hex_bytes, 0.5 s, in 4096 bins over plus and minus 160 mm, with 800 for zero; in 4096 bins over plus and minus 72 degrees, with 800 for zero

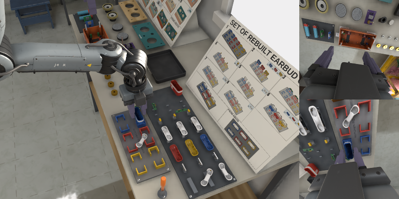R -42 740 595, 1 100 -1, -93 1 -37, 29. L -242 606 1039, 0 100 0, 36 0 -93, 94. Base. Camera 1552, 0 75 66, 100 0 0

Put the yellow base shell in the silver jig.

43068873B7ED7F8884A7C800800800800800800000800800800
